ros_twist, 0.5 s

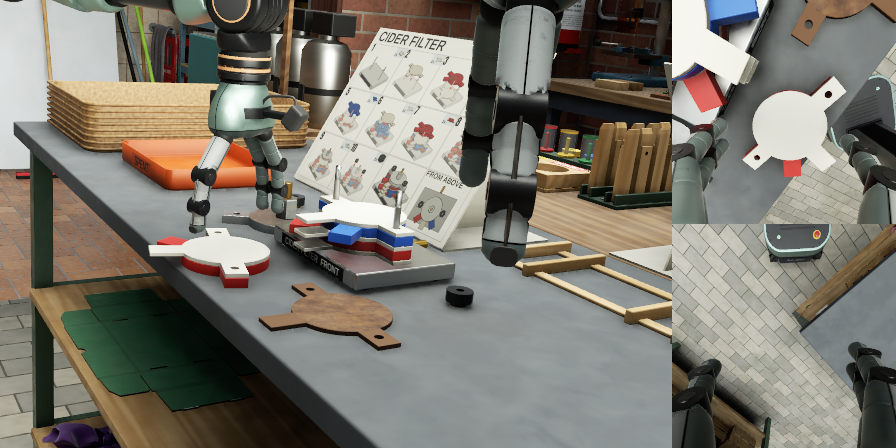R 599 -108 231, 0 0 -100, 0 100 0, 126, tips 0 -75 146, 12 74 147, -12 74 147. L 337 401 66, 0 1 -100, -39 -92 -1, 117, tips 0 68 145, 12 -66 147, -12 -66 147. Base. Camera 572 -516 317, -12 96 -27, 99 15 9

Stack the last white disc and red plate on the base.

right_twist: {linear: {x: 0.000, y: 0.000, z: 0.000}, angular: {x: 0.00, y: 0.00, z: 0.00}}
right_gripper: {position: 0.126}
right_thumb: {thumb_x: 0.000, thumb_y: 0.000, thumb_z: 0.000}
right_index: {index_x: 0.000, index_y: 0.000, index_z: 0.000}
right_middle: {middle_x: 0.000, middle_y: 0.000, middle_z: 0.000}
left_twist: {linear: {x: -0.011, y: -0.006, z: -0.021}, angular: {x: -0.01, y: -0.01, z: 0.11}}
left_gripper: {position: 0.117}
left_thumb: {thumb_x: 0.000, thumb_y: 0.000, thumb_z: 0.000}
left_index: {index_x: 0.000, index_y: 0.000, index_z: 0.000}
left_middle: {middle_x: 0.000, middle_y: 0.000, middle_z: 0.000}
cmd_vel: {linear: {x: 0.000, y: 0.000}, angular: {z: 0.000}}
